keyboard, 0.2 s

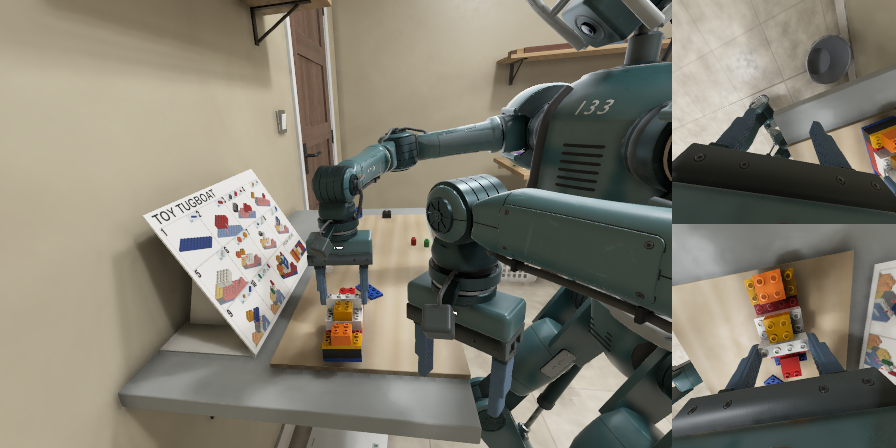R -10 323 535, 0 100 -1, -100 0 10, 63. L 120 309 309, 0 100 -1, -69 1 72, 76. Base. Camera 401, -2 32 95, 100 7 0

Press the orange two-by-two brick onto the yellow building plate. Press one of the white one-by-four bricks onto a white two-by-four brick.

R> d1 f6 w1 l1 x11
